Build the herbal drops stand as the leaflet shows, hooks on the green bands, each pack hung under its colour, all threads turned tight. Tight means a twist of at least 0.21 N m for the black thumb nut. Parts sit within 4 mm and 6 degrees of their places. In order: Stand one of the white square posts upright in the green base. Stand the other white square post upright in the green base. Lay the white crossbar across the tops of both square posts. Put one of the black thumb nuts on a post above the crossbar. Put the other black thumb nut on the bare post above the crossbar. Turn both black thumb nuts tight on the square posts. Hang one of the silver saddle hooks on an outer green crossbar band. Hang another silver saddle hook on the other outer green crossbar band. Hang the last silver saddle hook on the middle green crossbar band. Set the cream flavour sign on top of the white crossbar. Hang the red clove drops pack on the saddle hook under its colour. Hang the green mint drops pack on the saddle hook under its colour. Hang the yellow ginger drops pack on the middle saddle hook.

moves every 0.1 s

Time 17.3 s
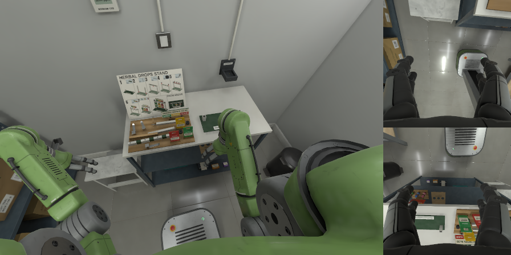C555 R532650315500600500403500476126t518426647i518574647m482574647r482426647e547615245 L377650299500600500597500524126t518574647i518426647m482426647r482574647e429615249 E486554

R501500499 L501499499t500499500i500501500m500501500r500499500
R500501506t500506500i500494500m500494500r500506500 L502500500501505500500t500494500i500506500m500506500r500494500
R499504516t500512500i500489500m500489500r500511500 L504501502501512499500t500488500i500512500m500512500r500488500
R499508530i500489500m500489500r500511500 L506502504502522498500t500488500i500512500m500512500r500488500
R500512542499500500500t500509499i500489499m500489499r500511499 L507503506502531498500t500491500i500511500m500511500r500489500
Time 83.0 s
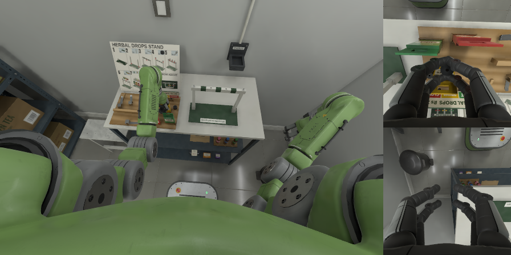C564 R622660315500600500400500507025t518480647i518520647m482520647r482480647e570615262 L456672365500600501400500509000t520501645i518495645m482497645r482503644e453631290 E504563

L507465497
L516469493
L528479489
L539490485
L544496483
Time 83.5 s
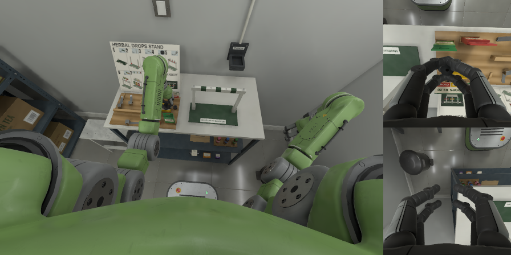C564 R622659315500600500400500507025t518480647i518520647m482520647r482480647e570615262 L468659361500600500400500509000t520501645i518496645m482497645r482503644e457625290 E504563

L542497484
L532498487
L522498491
L511499495
hold
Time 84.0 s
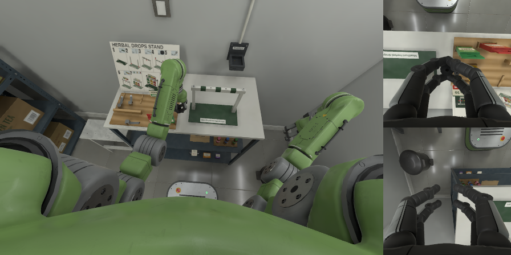C564 R622660315500600500400500507025t518480647i518520647m482520647r482480647e570615262 L483658356499600500400499509000t520501645i518495645m482497645r482503644e462624287 E504563

hold
hold
B501496500
B506485499
B512472499
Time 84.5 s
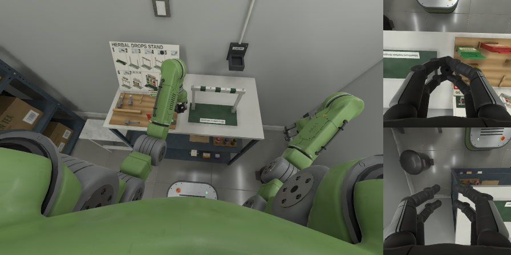C564 R623659316500600500400500508025t518480647i518520647m482520647r482480647e572615262 L484658356500600500400500509000t520501645i518495645m482497645r482503644e465624287 E504563

B516465499
B515466499
B511477499
hold
hold
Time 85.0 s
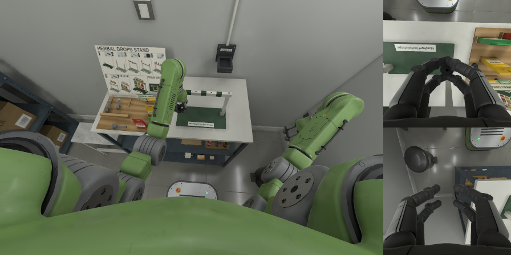C564 R620661315499600499400499507025t518480647i518520647m482520647r482480647e564615260 L481658355499600500400499509000t520501645i518495645m482497645r482503644e457623284 E504563

hold
hold
hold
hold
hold
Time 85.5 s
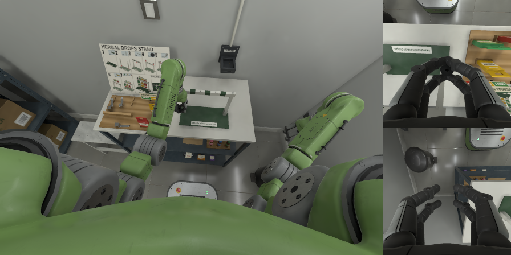C564 R623659316500600500400500508025t518480647i518520647m482520647r482480647e571615263 L484658356500600500400500509000t520501645i518495645m482497645r482503644e464624287 E504563

hold
hold
hold
L506492498
L519486501502500500500
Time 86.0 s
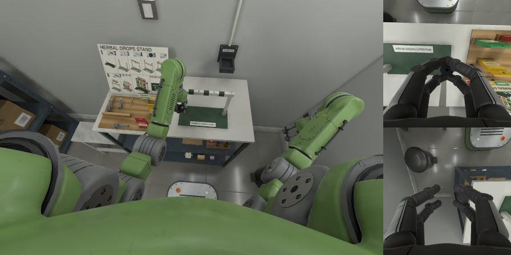C564 R622659315500600500400500507025t518480647i518520647m482520647r482480647e570615262 L484657356500600500400500509000t520501645i518495645m482497645r482503644e463623287 E504563

L532479503503500500500
R502501500 L540476503503500500500
L543474503503500499500
L543475504503500499500
L543477506
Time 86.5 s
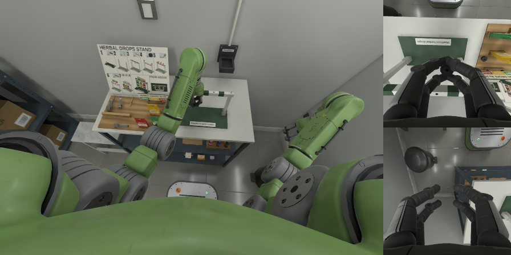C564 R622660315500600500400500507025t518480647i518520647m482520647r482480647e569615262 L504646358500600505400500508000t520501645i518495645m482497645r482503644e472614291 E504563

L544480508
L545484510
L547487512499500499500
L547490513498500499500
L547492513498500499500
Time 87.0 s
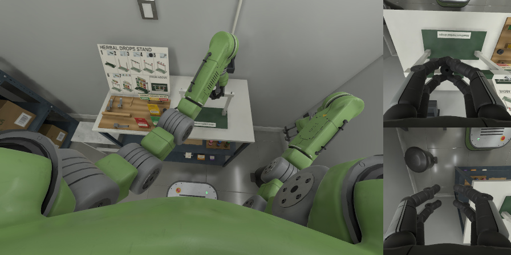C564 R622660315500600500400500507025t518480647i518520647m482520647r482480647e570615262 L529638364500600503400500508000t520501645i518495645m482497645r482503644e488604302 E504563

L546492513498500499500
L542492512
L534493510499500499500
L523496506
L511497503
